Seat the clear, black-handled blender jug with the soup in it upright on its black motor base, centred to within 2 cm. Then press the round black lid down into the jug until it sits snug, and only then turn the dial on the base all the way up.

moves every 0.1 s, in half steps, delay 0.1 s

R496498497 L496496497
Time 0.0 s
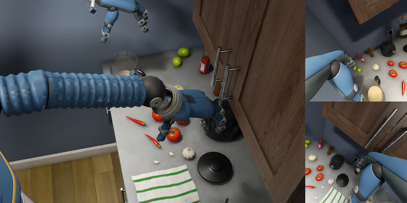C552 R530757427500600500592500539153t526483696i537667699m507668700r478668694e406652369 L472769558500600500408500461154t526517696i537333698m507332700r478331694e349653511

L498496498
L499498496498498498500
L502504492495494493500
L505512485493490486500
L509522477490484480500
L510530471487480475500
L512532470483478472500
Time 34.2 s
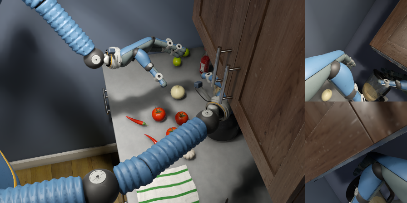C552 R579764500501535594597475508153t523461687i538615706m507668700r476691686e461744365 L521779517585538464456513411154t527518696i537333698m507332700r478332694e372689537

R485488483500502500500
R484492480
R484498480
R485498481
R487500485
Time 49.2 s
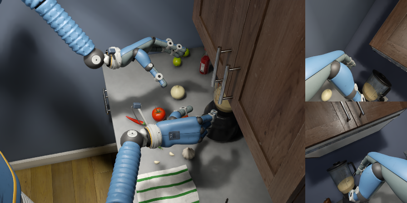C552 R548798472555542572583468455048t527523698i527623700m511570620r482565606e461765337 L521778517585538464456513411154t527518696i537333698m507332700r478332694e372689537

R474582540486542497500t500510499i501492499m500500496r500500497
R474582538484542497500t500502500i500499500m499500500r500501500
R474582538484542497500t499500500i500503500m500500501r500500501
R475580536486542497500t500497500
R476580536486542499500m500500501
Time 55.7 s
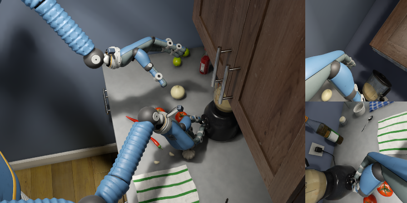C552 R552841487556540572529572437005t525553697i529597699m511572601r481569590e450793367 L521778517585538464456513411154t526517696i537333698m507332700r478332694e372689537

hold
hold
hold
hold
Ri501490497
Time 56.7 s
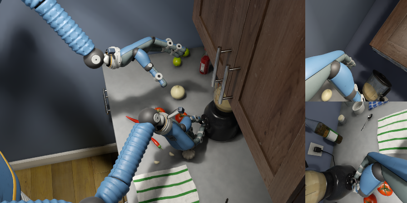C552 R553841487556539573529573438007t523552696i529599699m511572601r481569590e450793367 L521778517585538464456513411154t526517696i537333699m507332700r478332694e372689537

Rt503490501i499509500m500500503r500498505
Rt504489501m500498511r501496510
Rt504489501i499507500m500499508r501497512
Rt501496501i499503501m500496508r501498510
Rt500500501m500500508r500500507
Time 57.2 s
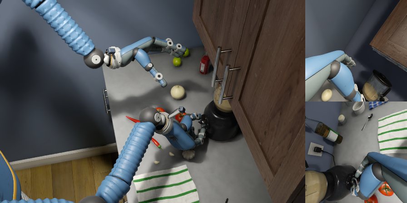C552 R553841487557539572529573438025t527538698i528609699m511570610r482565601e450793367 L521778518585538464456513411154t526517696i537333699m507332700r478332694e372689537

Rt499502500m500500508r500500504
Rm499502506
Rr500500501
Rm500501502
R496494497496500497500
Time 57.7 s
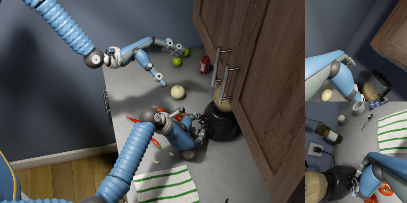C552 R553841487557539572529573438024t526540698i528610700m510570618r482565606e450793367 L521778517585538464456513411154t526517696i537333698m507332700r478332694e372689537

R496494499489500494500m500500501
R496492501478498487500
R495490503469498484500
R495488503463498480500e491480564
R495488503462498478500
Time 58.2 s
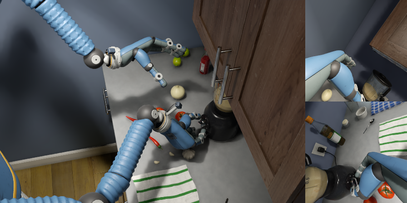C552 R553841487558544569534564431024t526540698i528610700m511570619r482565606e450791371 L521778517585538464456513411154t526517696i537333698m507332700r478332694e372689537

R496492501462498478500
R495490503462498478500
R496490501462500478500
R493492503462500478500
R493494503462498478500
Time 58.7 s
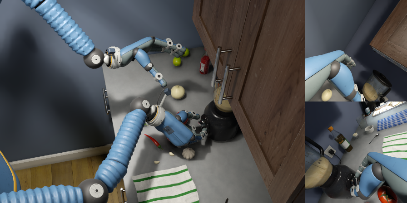C552 R553840487566553554544531416024t526540698i528610700m511570619r482565606e448786383 L521778518585538464456513411154t526517696i537333698m507332700r478332694e372689537

R495494503462498478500
R495494505459500480500 Lt501504499
R495496503457502479500 Lt501506498
R493494505457500479500 Lt501502500
R493494503459500480500
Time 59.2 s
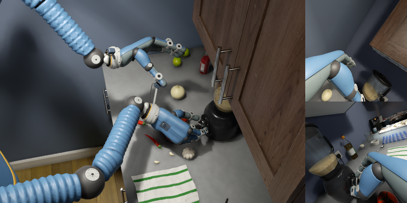C552 R553840488574555540549498413024t526540698i528610700m511570619r482565606e444784395 L521778518585538464456513411154t526519696i537333698m507332700r478332694e372689537

R493494503462498478500
R494494501464498478500
R494496499471498484500
R495494497480500488500
hold
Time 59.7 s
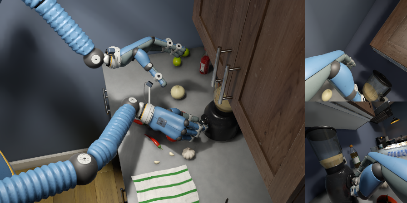C552 R553840488581552526547467418024t526540698i528610700m511570619r482565606e437785405 L521778518585538464456513411154t527518696i537333698m507332700r478332694e372689537

R495496495496500497500
hold
R497496495500500500500
hold
hold
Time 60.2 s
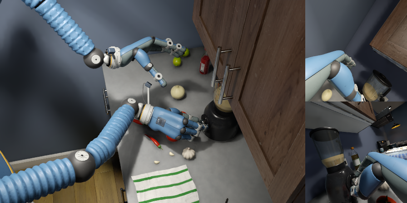C552 R553839488582551524546463419024t526540698i528610700m511570619r482565606e436786405 L521778518585538464456513411154t527518696i537333698m507332700r478332694e372689537

hold
hold
hold
hold
Rt500504500i501494500
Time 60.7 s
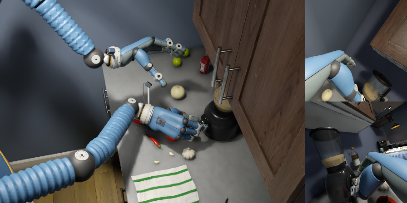C552 R553839488582551524546464419024t526540698i528610700m511570619r482565606e436786406 L521778518585538464456513411154t527518696i537333698m507332700r478332694e372689537

hold
Rt500504500i500494500
Rt500504500i500494500
Ri500494500
Rt500503500i501494500
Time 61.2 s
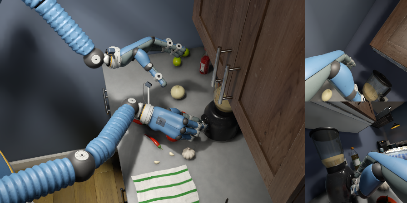C552 R553839488582551524546464419015t527545698i528602700m511570619r482565606e436786406 L521778518585538464456513411154t527518696i537333698m507332700r478332694e372689537

Rt500501500i501496499
Rt500507498i501491497m500500497r500500497
Rt501513497i502486496m500499495r500500495
Rt501516496i502484495m500499495
Rt501516496m500500495r500500495
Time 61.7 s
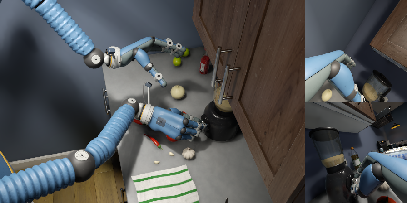C552 R553839488582551524546463419012t527546698i529600700m511570616r482565603e436786406 L521778518585538464456513411154t527518696i537333698m507332700r478332694e372689537

Ri502484495m500500495r500500495
Rm500500495
Rm500500495r500501496
R495496495m500500495r500501496
hold
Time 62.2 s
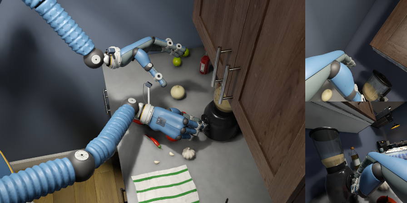C552 R553839488582551524546463419012t527547697i529600700m511570609r482566596e436786406 L521778518585538464456513411154t527518696i537333698m507332700r478332694e372689537

Rm500500495r500501496
hold
R495496495502500500500m500501497r500502497
R495496495505500503500m500502498r500502498
R497496495513500507500e493506503
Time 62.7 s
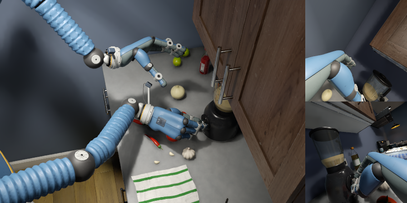C552 R553839488582551524546464419012t527547697i529600700m511570603r482568591e436786406 L521778518585538464456513411154t527518696i537333698m507332700r478332694e372689537

R497496493524500513500
R498496491533502519500
R500498490538502522500
R500498490540502522500
R500498492540500522500
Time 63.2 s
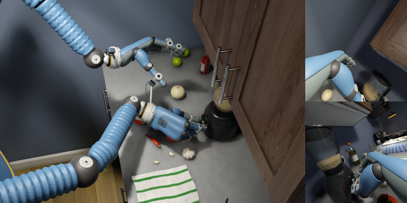C552 R553840488577554534547487413013t527547697i529600700m511572602r482569590e442785397 L521778518585538464456513411154t527518696i537333698m507332700r478332694e372689537

R500498492540502522500
R500500492540502522500
R500500492540502522500e512512462
R500500492540500522500 Lt499500500
R500500490542500527500
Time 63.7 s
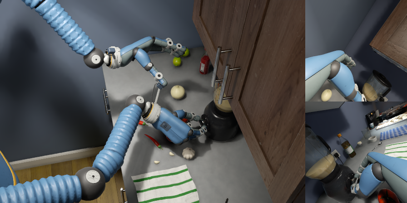C552 R553840488570552549545520413012t528547697i529600700m511572602r482569590e447787386 L521778518586537464457512411154t533517697i537333698m507332700r478332694e372689537

R502500490543500529500 Lt492501499
R500500490541500529500 Lt498500500
R500502492540500524500 Lt500501500
R500504492540500524500 Lt501500500
R500504492538502522500e498524469 Lt501500500
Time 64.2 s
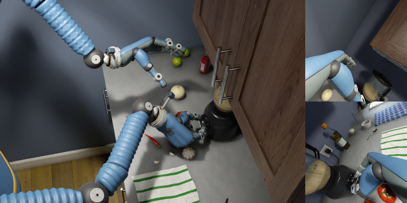C552 R553840488561547564537554425013t528547697i529599700m511572602r482569590e450789374 L521778518585538464456513411154t526518696i537333698m507332700r478332694e372689537

R500504492535502519500
R497502493526500513500
R499498494515500507500
hold
R499496494502500500500
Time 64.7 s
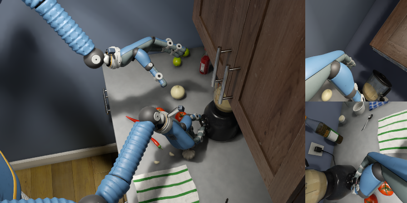C552 R553841488556539573529573438012t526546697i529598699m511572602r482569590e450793368 L521778518585538464456513411154t527518696i537333698m507332700r478332694e372689537

L496496497
hold
hold
hold
hold
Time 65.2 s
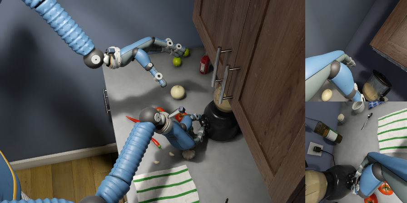C552 R553841488556539573529573438012t526546697i529598699m511572602r482569590e450793368 L521778518585538464456513411154t527518696i537333698m507332700r478332694e372689537

hold
Rt502511498i501490498
Rt500503499i500497499
Rt500499500i500501500
R499496494t500498500i500502500
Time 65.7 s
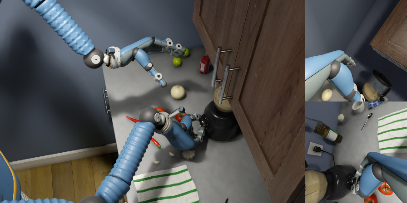C552 R553841488556539573529573438014t526545698i529599700m511572602r482569590e450793367 L521778517585538464456513411154t527517696i537333698m507332700r478332694e372689537

Rt500497500i499503500
Rt500496500i499505500m500500501r500500501
Rt501487500i498515500m500501506r500498507
Rt501479500i498522500m500500508r500496510
Rt501484500i499519500m500498513r500496511 L498498498
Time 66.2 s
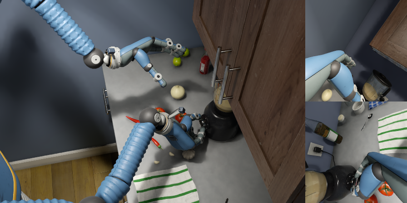C552 R553841487556539573529573438029t526535698i527610700m511572605r482567594e450793367 L521778517585538464456513411154t526518696i537333698m507332700r478332694e372689537

Rt500493500r500499509
Ri500504500m499499508r500500506 L498496498
Rm499500505r500500504
hold
Rm500500502
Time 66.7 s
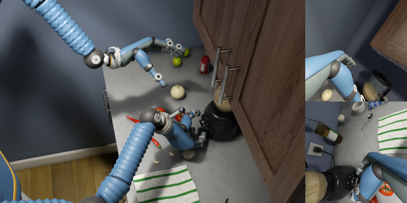C552 R553841487556539573529573438047t526524698i527625700m510570619r482564606e450793367 L521778517585538464456513411154t526518696i537333698m507332700r478332694e372689537

hold
hold
R496496497
hold
hold
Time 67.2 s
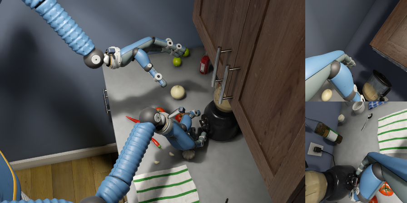C552 R553841487556539573529573438047t526524698i527625700m510570620r482564606e450793367 L521778517585538464456513411154t526518696i537333698m507332700r478332694e372689537

R496496497
R495496497
R493496496
R487494493
R480492490
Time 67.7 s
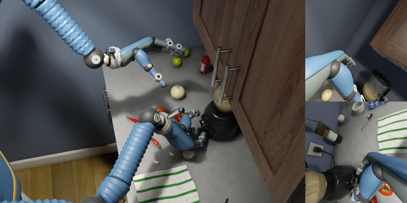C552 R552841487557539573529573438047t526524698i527625700m510570620r482564606e450793366 L521778517585538464456513411154t526518696i537333698m507332700r478332694e372689537

R468490487498500500500
R458486486493500496500
R452482484487500491500e498504500
R448480484478498485500e498502508
R448478486471498482500e499496516
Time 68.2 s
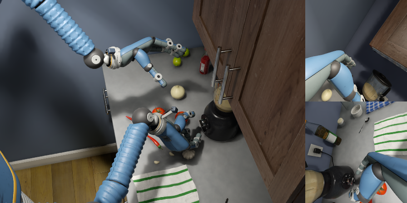C552 R546839484557541571530570435047t526524698i527625700m510570620r482564606e450794363 L521778517585538464456513411154t526518696i537333698m507332700r478332694e372689537

R445478487465498481500e501490527
R447476487464500478500
R453478489467500481500
R461482490473500484500
R473488493480500490500
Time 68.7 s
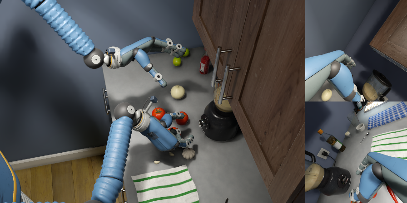C552 R535835480564548560540545421047t526524698i527625700m510570620r482564606e451792365 L521778517585538464456513411154t526518696i537333698m507332700r478332694e372689537

R482492496487500493500
hold
hold
R498496498
hold
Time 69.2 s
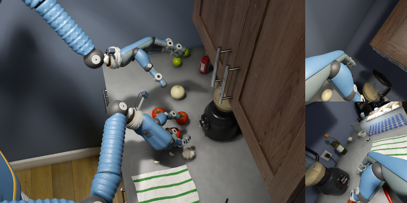C552 R532835480566550556542537417047t526524698i527625700m510570620r482564606e451791367 L521778518585538464456513411154t526518696i537333698m507332700r478332694e372689537

hold
hold
hold
hold
hold
